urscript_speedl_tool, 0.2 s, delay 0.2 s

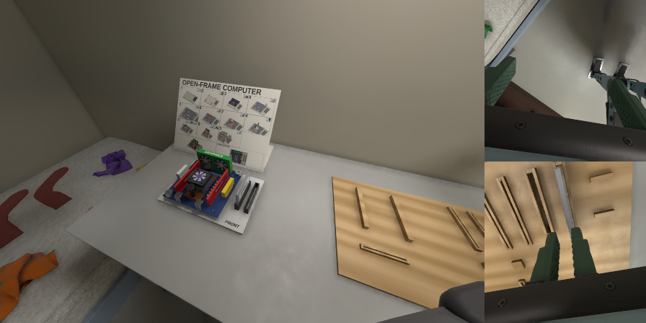R 736 323 163, -1 100 0, 94 1 -35, 16. L -491 343 55, 0 100 -1, 99 0 17, 110. Base. Camera 445, 0 66 75, 100 0 0

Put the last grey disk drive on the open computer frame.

speedl(in_tool([0.003, -0.001, 0.023, 0.00, 0.00, 0.00]), a=5) # right
rq_move(219) # right
speedl(in_tool([0.000, 0.000, 0.000, 0.00, 0.00, 0.00]), a=5) # left
rq_move(0) # left
set_base([0.000, 0.000, 0.00])
